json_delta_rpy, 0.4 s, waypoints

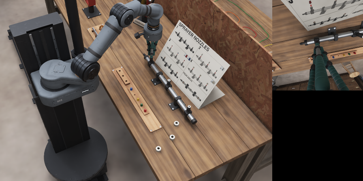R 16 558 127, 0 -1 -100, 85 52 0, 11. Base. Camera 1163 -137 1426, -56 29 -77, 46 89 0

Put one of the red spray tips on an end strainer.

{"arm": {"position": {"x": 0.0, "y": 0.1, "z": 0.0}, "rotation": {"roll": 0.0, "pitch": 0.0, "yaw": -0.5}, "grip": 0.20}, "base": {"forward": -0.2, "left": 0.0, "turn_left": 0.0}}
